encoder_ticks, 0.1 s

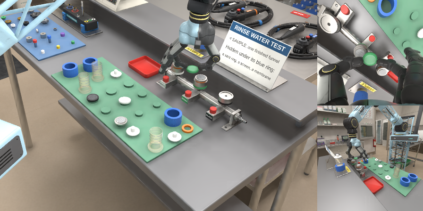R joints 35 52 25 81 -24 52 -112, 795 -268 976, 0 1 -100, -31 95 1, 33, tips 0 -30 158, 30 101 173, 0 27 160, -30 101 174. Torso joints 597. Camera -231 -595 1626, 73 32 -60, 42 -91 4
2452,2645,2329,2974,1774,2636,770,33,0,-30,158,30,101,173,0,27,160,-30,101,174,597

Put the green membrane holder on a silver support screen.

2457,2660,2316,2942,1783,2648,789,18,0,-25,157,30,100,173,0,21,158,-30,101,173,597
